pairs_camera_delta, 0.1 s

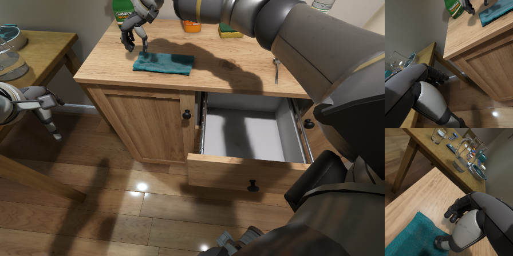R -179 -260 570, 0 56 83, -99 -12 8, 34, tips 13 16 105, 18 63 105, 3 63 105, -10 62 102, -24 64 92. L -301 -21 392, -2 52 85, 37 80 -48, 81, tips 13 10 103, 18 -89 104, 3 -89 105, -11 -90 102, -24 -88 86. Camera 1185, 0 -55 -83

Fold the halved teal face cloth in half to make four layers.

R: position x=+17 y=+5 z=-2 thumb thumb_x=+0 thumb_y=+0 thumb_z=+0 index index_x=+0 index_y=+1 index_z=+0 middle middle_x=+0 middle_y=+0 middle_z=+0 ring ring_x=+0 ring_y=+0 ring_z=+0 little little_x=+0 little_y=+0 little_z=+0 | L: position x=+0 y=+0 z=+0
